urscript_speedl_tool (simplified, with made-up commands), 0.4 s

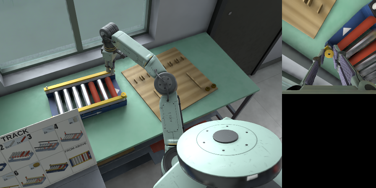R -108 980 868, 0 100 0, -36 0 -93, 24. Base. Camera 1083, 4 81 58, 100 -5 0

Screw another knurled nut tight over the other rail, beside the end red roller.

speedl(in_tool([0.000, 0.000, 0.000, 0.00, 0.00, -0.27]), a=5)
rq_move(183)
set_base([0.000, 0.000, 0.000])
